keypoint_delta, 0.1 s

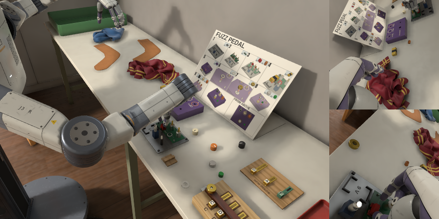R 0 581 709, 3 100 2, -50 0 87, 11, tips 15 28 124, 15 65 126, 7 44 71, -10 41 64, -22 39 58. L -258 365 1169, 0 100 0, -86 0 51, 96, tips 15 12 123, 21 -106 124, 4 -106 125, -13 -107 122, -28 -104 102. Base. Camera 627, 1 60 80, 100 -1 0

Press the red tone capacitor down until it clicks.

R498498511493500502497500495t500500500i500500500m499500502r500499501l500500500 L500500500 B500500500
